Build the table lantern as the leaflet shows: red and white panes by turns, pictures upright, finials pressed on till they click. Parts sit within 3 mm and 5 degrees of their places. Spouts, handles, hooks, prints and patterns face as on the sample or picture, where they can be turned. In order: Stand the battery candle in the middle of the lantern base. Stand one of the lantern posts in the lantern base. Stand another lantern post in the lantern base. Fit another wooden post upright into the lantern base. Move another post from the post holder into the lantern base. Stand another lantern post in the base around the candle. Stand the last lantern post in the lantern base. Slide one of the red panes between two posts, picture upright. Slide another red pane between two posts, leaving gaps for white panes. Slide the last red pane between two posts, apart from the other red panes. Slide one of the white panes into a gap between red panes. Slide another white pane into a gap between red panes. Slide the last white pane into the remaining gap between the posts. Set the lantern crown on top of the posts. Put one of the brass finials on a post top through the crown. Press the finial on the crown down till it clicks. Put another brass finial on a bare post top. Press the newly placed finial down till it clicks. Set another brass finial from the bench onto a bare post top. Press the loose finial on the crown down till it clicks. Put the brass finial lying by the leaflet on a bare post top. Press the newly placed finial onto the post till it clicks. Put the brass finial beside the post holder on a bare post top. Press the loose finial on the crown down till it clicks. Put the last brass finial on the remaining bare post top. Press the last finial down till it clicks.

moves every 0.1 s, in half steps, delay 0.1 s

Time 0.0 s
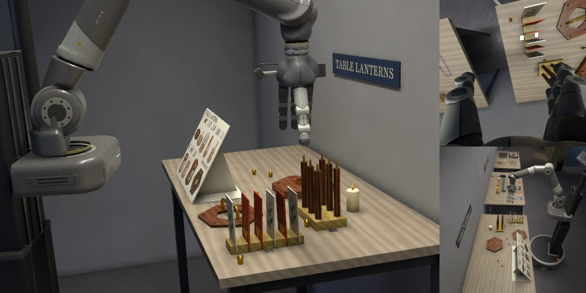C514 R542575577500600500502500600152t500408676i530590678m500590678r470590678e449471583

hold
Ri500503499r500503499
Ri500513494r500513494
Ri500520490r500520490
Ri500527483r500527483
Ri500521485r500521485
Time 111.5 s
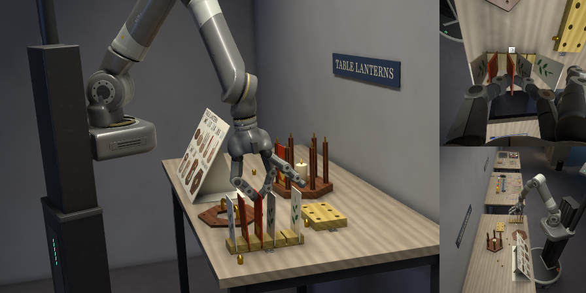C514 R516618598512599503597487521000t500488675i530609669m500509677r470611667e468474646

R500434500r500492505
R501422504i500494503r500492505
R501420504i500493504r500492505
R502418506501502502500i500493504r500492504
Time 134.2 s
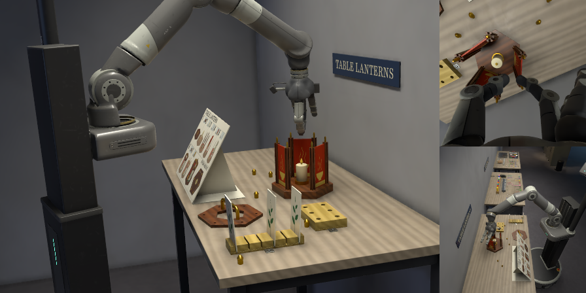C514 R562603715503599510532490594012t500481676i530624657m500517678r470625657e479483679

R477500393500528500500
R477502390500528500500
R479502392501528502500
R479502392501528502500
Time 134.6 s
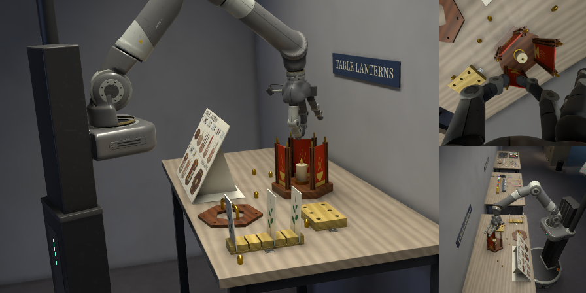C514 R557603691506599509551489585012t500481676i530624657m500517678r470625657e473477669

R479502392500528500500
R476504392500528500500
R476504392498530501500
R479502392498530501500
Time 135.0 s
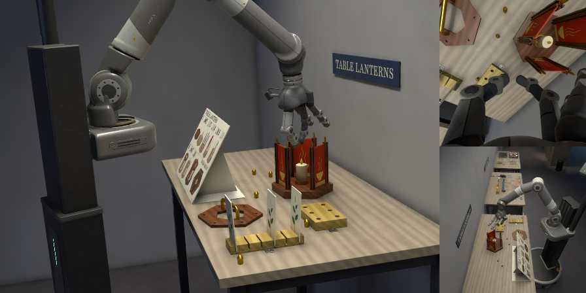C514 R552604667508599509569488572012t500481676i530624657m500517678r470625657e469473662

R479502392500528500500
R476502392500528500500
R477502390499528498500
R479502392500528500500
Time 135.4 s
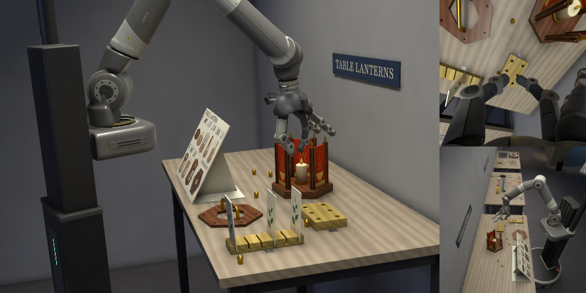C514 R548604643510599507583488555012t500481676i530624657m500517678r470625657e467472654

R479502392500528500500
R477504393500528500500
R477508393500528500500
R480514399499528498500
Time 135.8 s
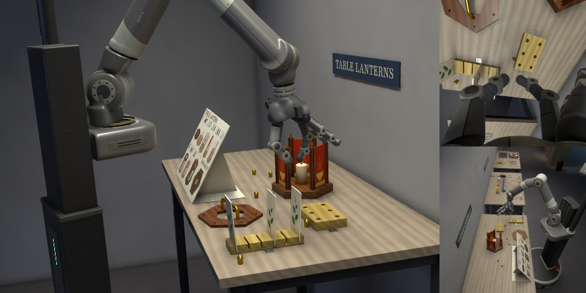C514 R543605620511599505593488536012t500481676i530624657m500517678r470625657e467473647

R483526415497524500500
R488538439498516501500
R494536468500508500500
R498528491
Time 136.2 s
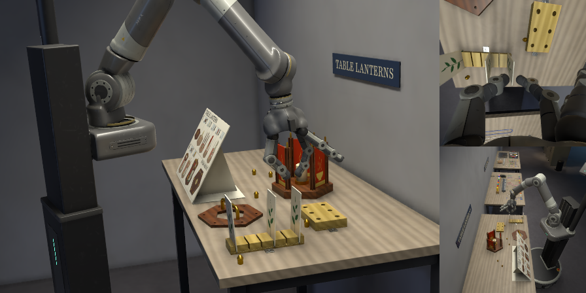C514 R539611603511599503597488521012t500481676i530624657m500517678r470625657e471477641

R498514501
hold
R501500502
hold
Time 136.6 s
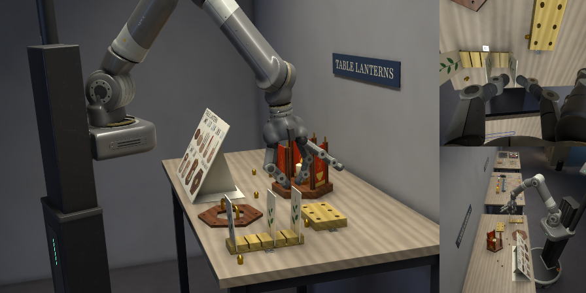C514 R539614603512599503597488520012t500481676i530624657m500517678r470625657e471477640

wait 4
R507502502
R514506504
R515520503
R510532502
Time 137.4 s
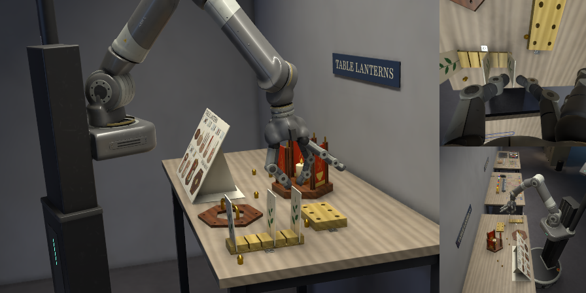C514 R541615603512599503597488520012t500481676i530624657m500517678r470625657e474479640

R503530500
R500520500
hold
R500502500
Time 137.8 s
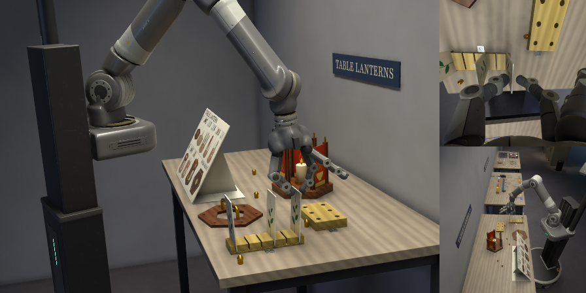C514 R542621603512599503597488520012t500481676i530624657m500517678r470625657e476481639

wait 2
Rt500504500m500495500
hold
Rt500504500m500495500
Rt500504500m500495500
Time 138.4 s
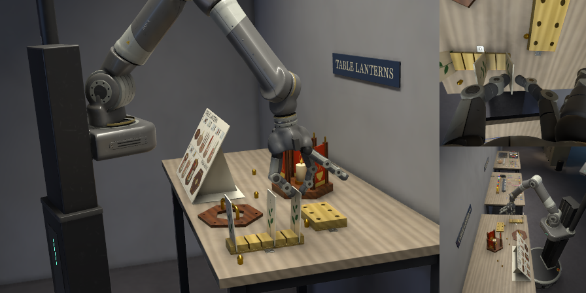C514 R542621603512599503597488520006t500484676i530624657m500513678r470625657e476481639

Rt500504500m500495500
Rt500502500m500495500
R500494500t500502499i500499501m500496498
R500484500t500506497i500494505m500490495r500496503
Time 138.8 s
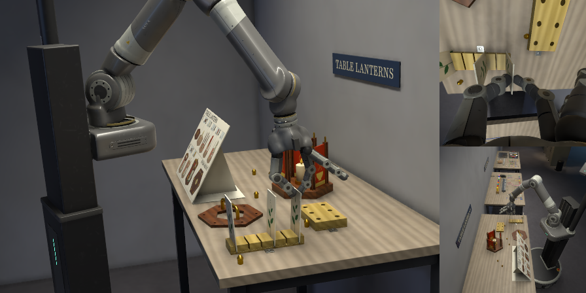C514 R542621603512599503597488520000t500486676i530624657m500509679r470625657e476481639

R500466503t500511495i500493506m500484491r500492507
R500444503i500492506m500485492r500493506
R505428509t500511496i500492506m500484493r500492506
R511422519500498500500i500492506m500485493r500492506
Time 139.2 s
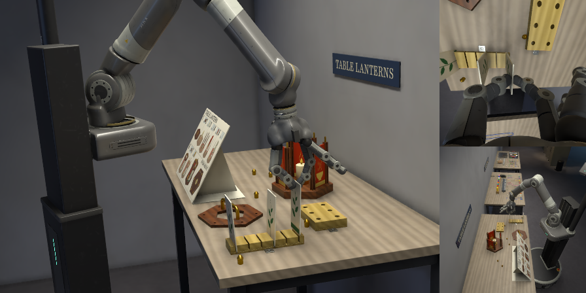C514 R542612604512599503597487521000t500487675i530616664m500508677r470617663e471476642

R523428536i500492505r500492506
R535438557i500492505r500492505
R544450573498498501500i500492505r500495503
R549462585i500492505
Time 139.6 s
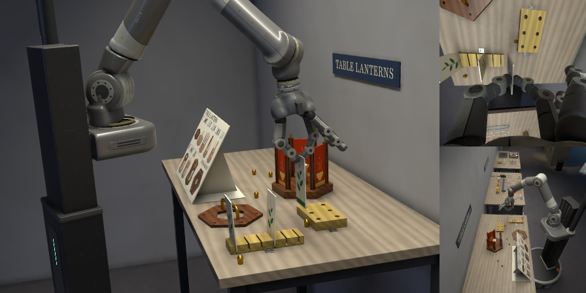C514 R548597613512599503597487522000t500487675i530607670m500508677r470607671e467472649

R551468591500498500500i500492504r500496502
R549470592501496502500
R545468593i500496502r500495503
R544468594502498499500i500496501r500495502
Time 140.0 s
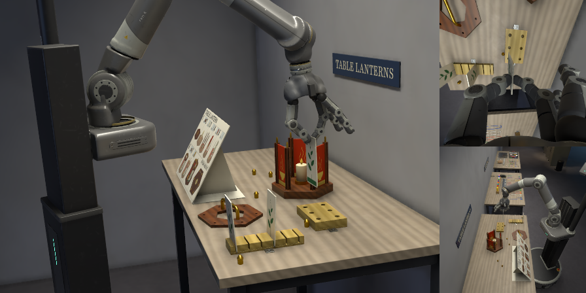C514 R559589633511599503596488524000t500488675i530598675m500508677r470603673e468473657

R541468597502496499500
R538468597e509508542
R536468598500498500500r500496502e509510542
R533468601500498500500
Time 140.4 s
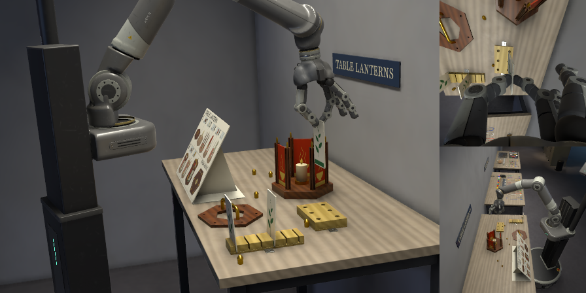C514 R568582654511599503596488526000t500488675i530594676m500508677r470598675e470475666

R529468599500496500500
R528468597
R526468599502498499500
R524468603502496499500
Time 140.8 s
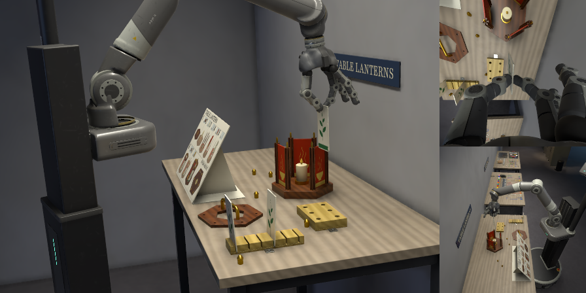C514 R575575676511599503595488528000t500488675i530594676m500508677r470595677e473477673

R520468604
R519468602500498500500
R515472598500498500500
R514476593
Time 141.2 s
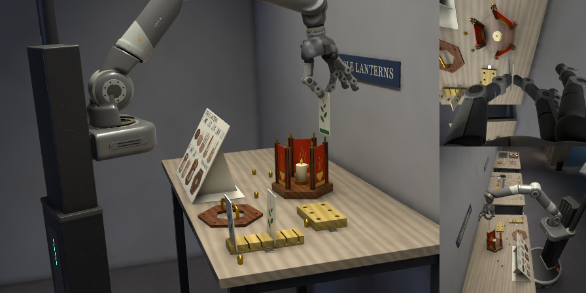C514 R579568699511599503595488529000t500488675i530594676m500508677r470595677e476482682

R511492577502498499500
R508518556
R505530530500498500500
R502530512
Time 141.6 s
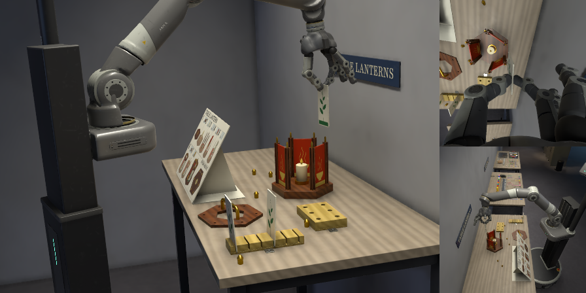C514 R581569714511599503594488531000t500488675i530594676m500508677r470595677e479487687

R500520503
hold
hold
hold
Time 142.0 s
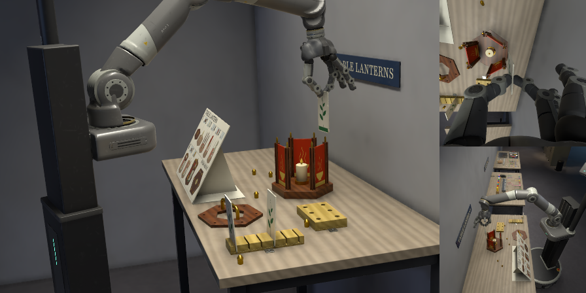C514 R581572715511599503594488531000t500488675i530594676m500508677r470595677e479487688

hold
hold
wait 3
R489502499
R479508500500502500500
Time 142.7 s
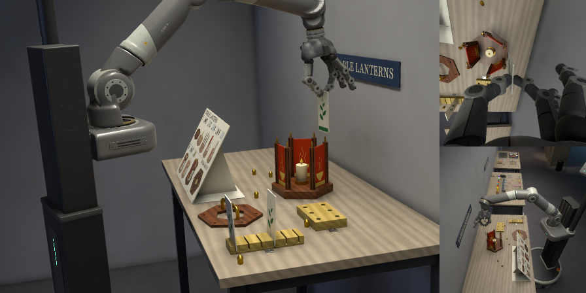C514 R580573715511599504594488531000t500488675i530594676m500508677r470595677e478486687

R482516500
R489522499
R494526500
R498524501
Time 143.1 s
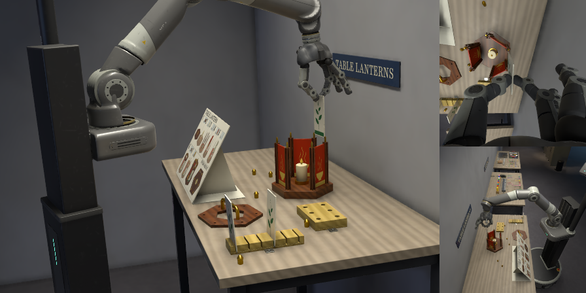C514 R577577715511599503595488530000t500488675i530594676m500508677r470595677e477485687

R498518501
R500514500
R500512500
R499514498
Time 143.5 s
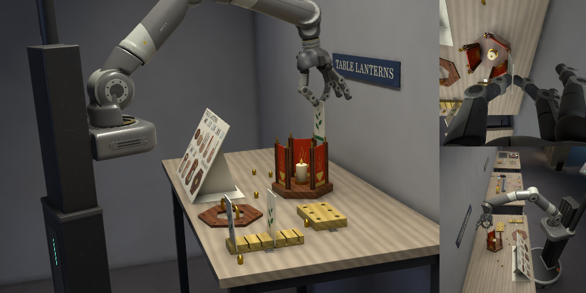C514 R577581715511599504595488530000t500488675i530594676m500508677r470595677e478486688

hold
R500502500
hold
hold
R500510500
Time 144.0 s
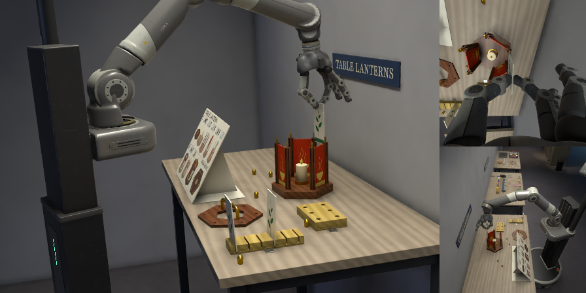C514 R577582715511599504595488530000t500488675i530594676m500508677r470595677e478486688

R502524499
R502544499501500502500
R503560497t500511495m500485494
R500572497501500502500
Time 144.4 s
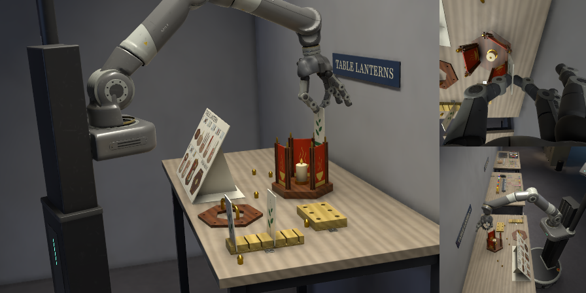C514 R578589715511599504595489530000t500488675i530594676m500508677r470595677e480489689

R500576497
R500578500
R500574500
R500558500
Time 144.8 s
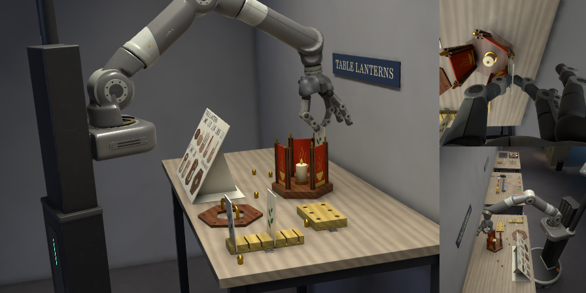C514 R578606715510599504595489530000t500488675i530594676m500508678r470595677e485495690

R499540498
R499526498
R500518500
R500508500
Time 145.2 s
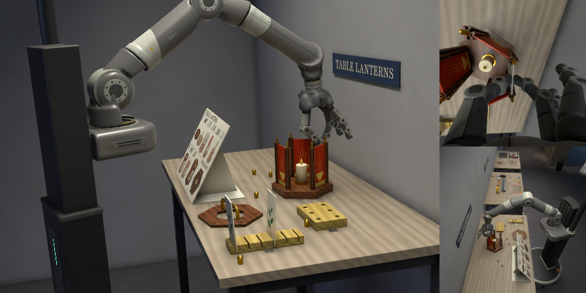C514 R578615714510599504595489530000t500488675i530594676m500508678r470595677e487498690

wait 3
Rt500506498m500492497
Rt500499500m500499500
Rt500498500m500501500
R500502500t500497500m500503500
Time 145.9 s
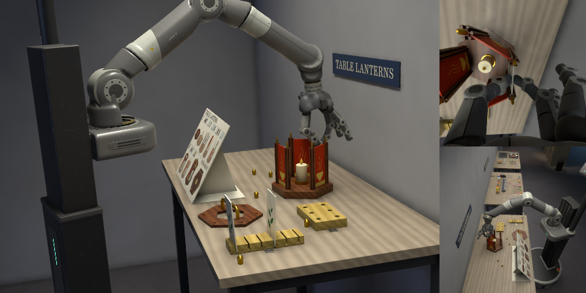C514 R578615714510599504595489530000t500486676i530594676m500509678r470595677e487497690

Rt500497500m500504500
Rt500494500i500509496m500507500r500509496
Rt500496500i500519490r500517491
Rt500498500i500518490r500517490
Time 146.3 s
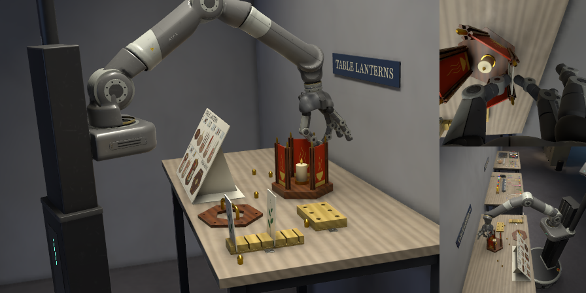C514 R578616714510599504595489530009t500482676i530599674m500515678r470600674e487498690

Ri500516490r500514491
Ri500512491r500512491
R500492500i500510492r500510491
R500482500r500507493
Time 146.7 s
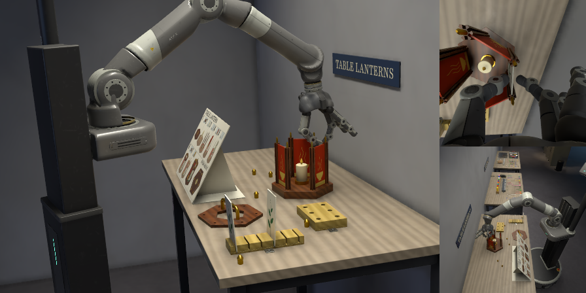C514 R578615714510599504595489530013t500481676i530619661m500517678r470618663e487497690

R499462498r500505496
R496440493
R488432476500502500500i500501499
R477438451
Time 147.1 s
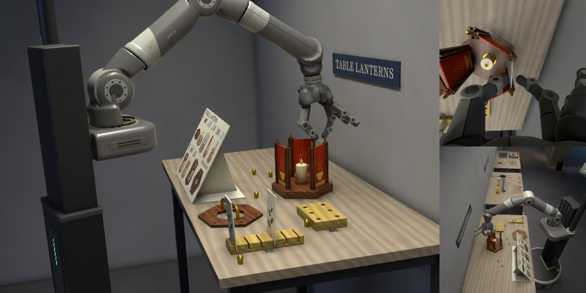C514 R577605713511599504595488530013t500481676i530624658m500517678r470625657e483491688

R467454428
R462472412500502500500
R458490404
R455500401498502501500r500501499
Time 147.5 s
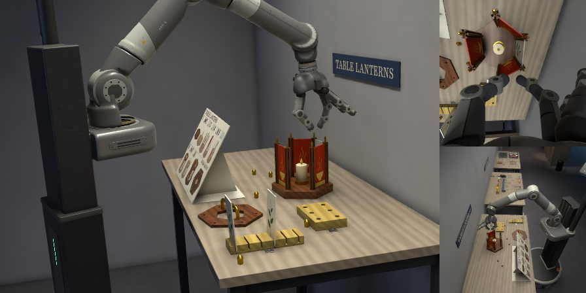C514 R570597697512599504595488529013t500481676i530624657m500517678r470624658e475480679

R454506400498504501500
R454508400
R453508398
R453508398498502501500
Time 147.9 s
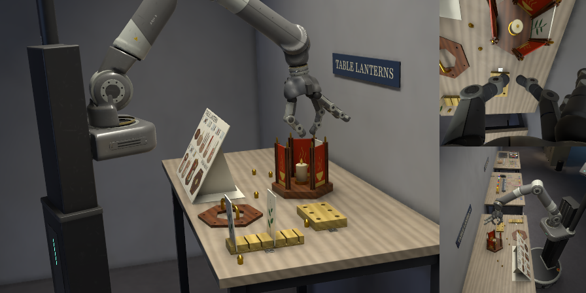C514 R559598675512599504595488527013t500481676i530624657m500517678r470624658e469474670

R454510397498504501500
R454510397
R453510398500504500500
R454510400
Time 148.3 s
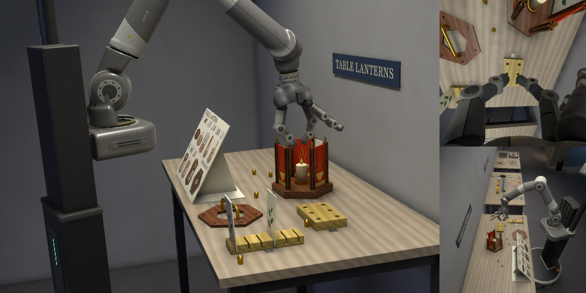C514 R549600652512599503596488525013t500481676i530624657m500517678r470623658e464470661

R454508400
R454508400498502501500
R454508397498504501500
R453510398
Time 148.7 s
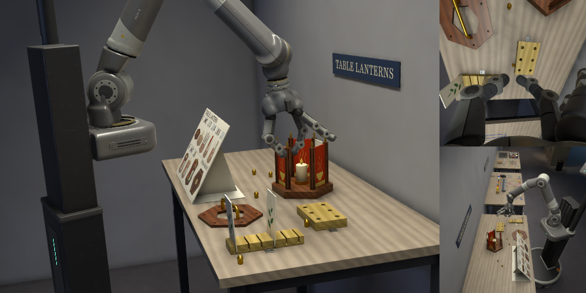C514 R539602630512599503596488523013t500481676i530624657m500517678r470623658e460469652

R454512400500502500500
R454516400500502500500
R460526410
R469538429498502501500
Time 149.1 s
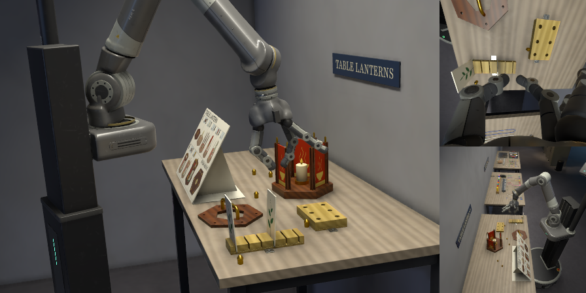C514 R529605608512599503597487522013t500481676i530624657m500517678r470623658e460470643

R481542456
R491536484499502498500
R497522497
hold
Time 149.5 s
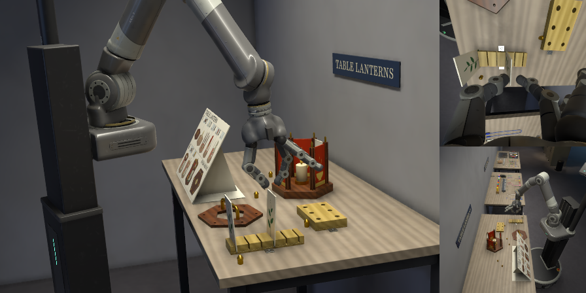C514 R525614600512599503597487521013t500481676i530624657m500517678r470623658e463473638

hold
R500500500
hold
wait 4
R500514500
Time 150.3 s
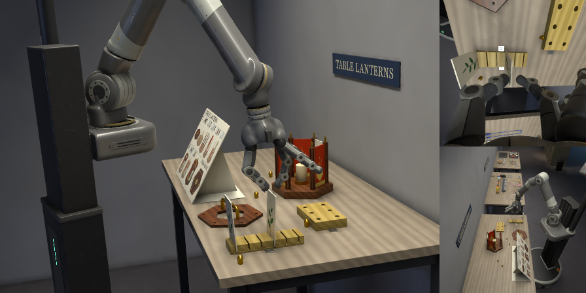C514 R525614600512599503597487521013t500481676i530624657m500517678r470623658e463473638

R500526500
R500532500
R500528500
R500516503
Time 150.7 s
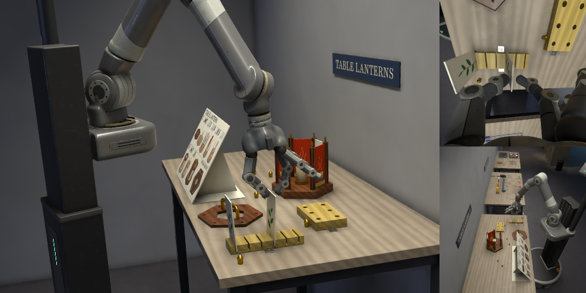C514 R525620599512599503597487521013t500481676i530624657m500517678r470623658e467475636

hold
hold
hold
Rt500504500m500495500
Rt500505500m500494500
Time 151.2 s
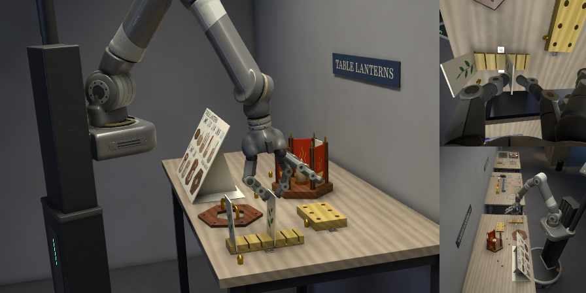C514 R525621600512599502597487521013t500481676i530624657m500517678r470623658e467476636

Rt500505500m500494500
Rt500505500m500494500
R500498500t500505500m500495500
R500488500t500501500m500497499r500501499
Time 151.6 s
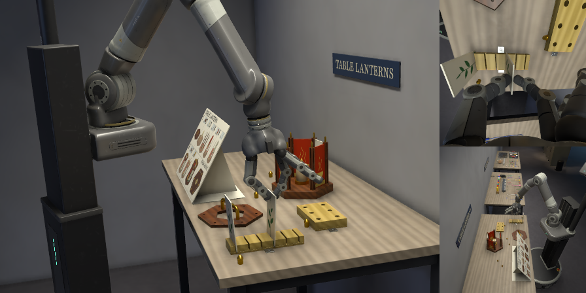C514 R525621600512599503597487521001t500486676i530624657m500510679r470623658e467475636

R500474500t500505497i500497503m500492495r500499501
R500454503t500509495i500493506m500485492r500495504
R501436507500502500500t500511495i500493506m500483492r500492507
R504428523500506500500i500492506r500492506
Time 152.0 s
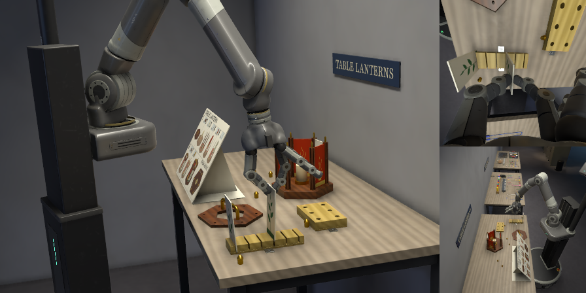C514 R525613600513599502597487521000t500487675i530620661m500508677r470620661e462471640

R508428540501510502500i500492506r500492506
R512434561500512503500i500492506r500492506
R515442574498516501500i500492505r500492505
R516448584500520500500i500492505
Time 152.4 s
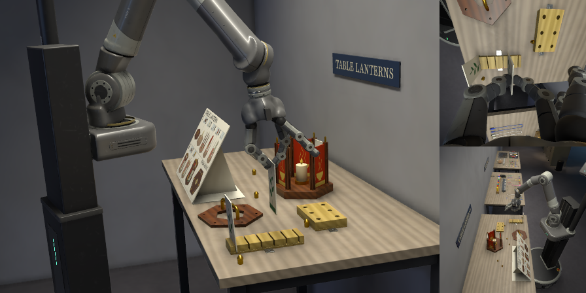C514 R527598610512599501598487513000t500487675i530611668m500508677r470610669e453465649

R518454589501520502500i500492505
R522458597501522502500i500492505r500495503
R523462601500524500500r500494503
R522462602500522500500
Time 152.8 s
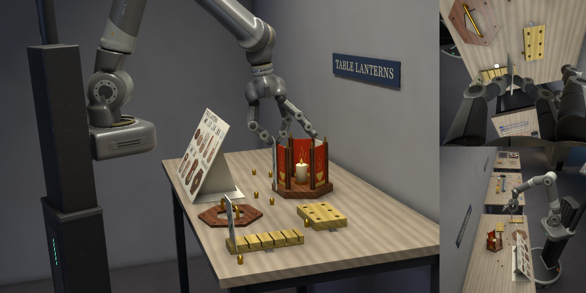C514 R532588631512599499599488496000t500487675i530601674m500508677r470603673e446462658

R520462604501522502500
R522462602503524500500r500496501
R522464602502524499500
R520464604500524500500t500511495r500496502
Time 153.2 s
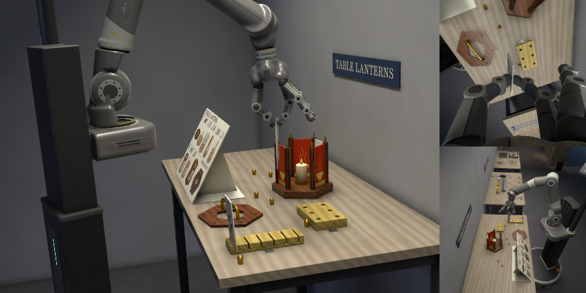C514 R536580653512599497597488478000t500487675i530599675m500508677r470597675e443461663

R520462604501524502500
R522462602501522502500
R523464601500522500500
R522464602502524499500
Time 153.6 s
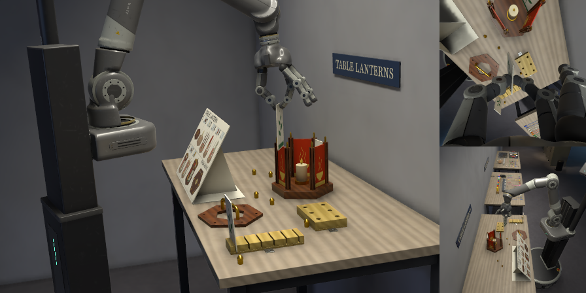C514 R541571676511599495592488462000t500487675i530599675m500508677r470594677e445462670

R520464604502524499500
R520466604500522500500
R523472604500522500500
R522488602500524500500
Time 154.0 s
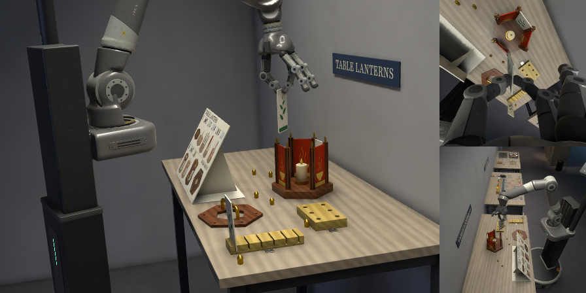C514 R545564699510599493583488446000t500487675i530599675m500508677r470594677e450465678

R521504595502522499500
R516528571503516500500
R509546542503510500500
R504544517
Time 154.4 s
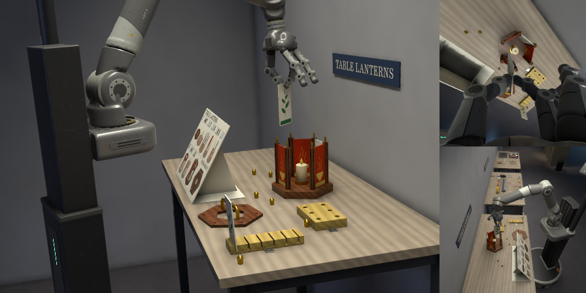C514 R549567717508599492574488434000t500487675i530599675m500508677r470594677e457471687

R501530504
R497514500
R499504498
hold
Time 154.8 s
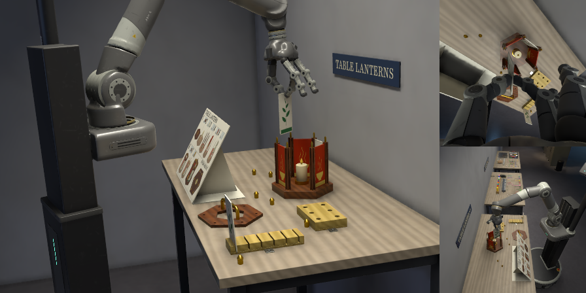C514 R550573719509599492573488433000t500487675i530599675m500508677r470594677e457471688

hold
hold
hold
hold
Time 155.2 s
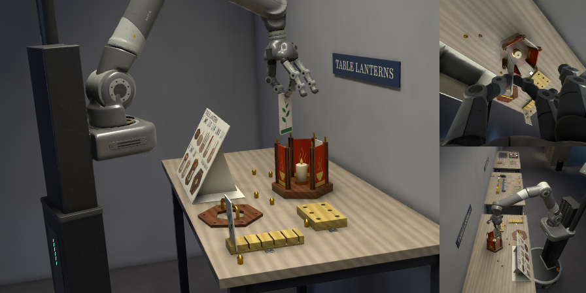C514 R550573718509599492573488433000t500487675i530599675m500508677r470594677e457471687

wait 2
R494502508
R490508516
R492518515
R494526508
R497526503
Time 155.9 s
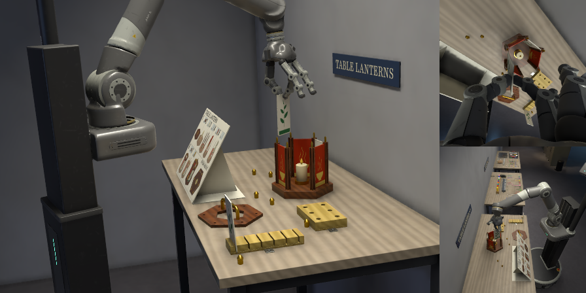C514 R548575721509599492573488433000t500487675i530599675m500508677r470594677e458472689

R500522500
R500516500
R500512500
R500512500
